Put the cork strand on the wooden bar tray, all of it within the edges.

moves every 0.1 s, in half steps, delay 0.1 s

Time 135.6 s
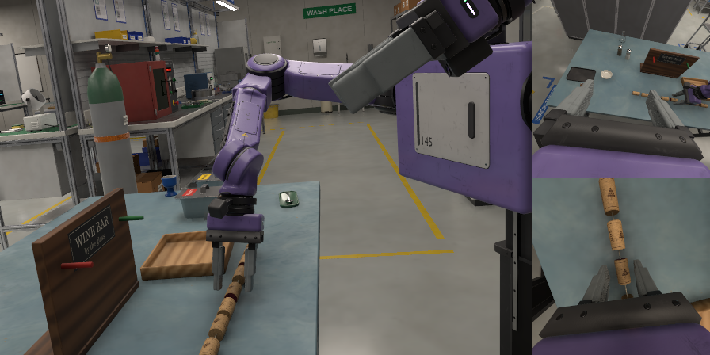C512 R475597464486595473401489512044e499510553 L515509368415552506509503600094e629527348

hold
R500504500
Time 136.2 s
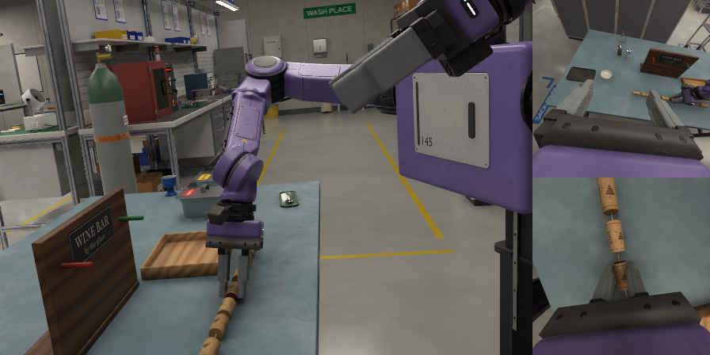C512 R475599463486595473401489512022e499511552 L515509368415552506509503600094e629527348

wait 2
R500484500
R500464500
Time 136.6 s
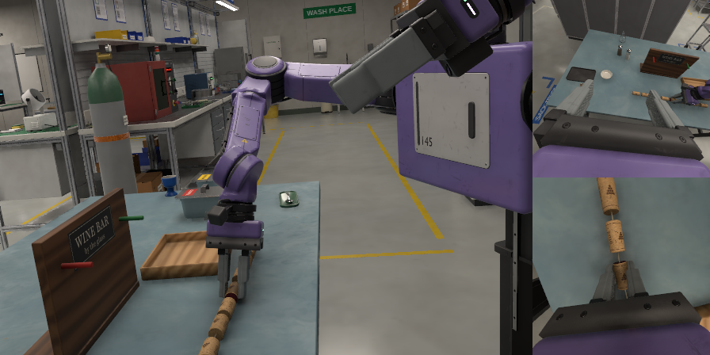C512 R475599463486595473401489512022e499511552 L515509368415552506509503600094e629527348

R500428500
R500398500
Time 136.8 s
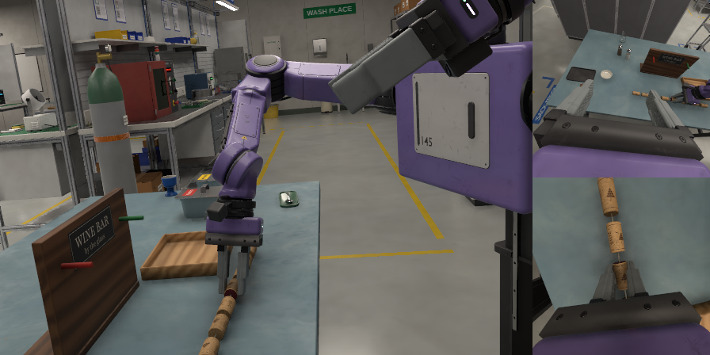C512 R475595463486595473401489512022e499509553 L514509368415552506509503600094e629527348

R500370500
R500356500
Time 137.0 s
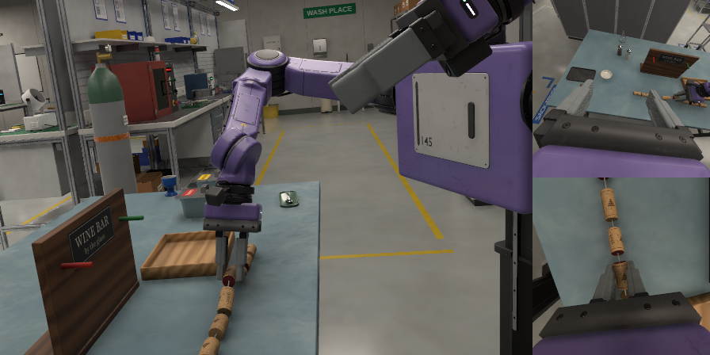C512 R474589463486595473401489512022e500507554 L515509368415552506509503600094e629527348

R500348500
R500344500
